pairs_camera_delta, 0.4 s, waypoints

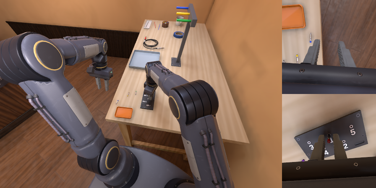R 63 17 737, 1 62 79, -47 69 -54, 16. L -211 -36 655, -8 79 60, -96 -22 17, 36. Camera 625, 0 -62 -79

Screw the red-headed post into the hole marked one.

R: position x=+1 y=+0 z=+0 rotation rx=-0.1 ry=-30.5 rz=-38.9 | L: position x=+0 y=+0 z=+0
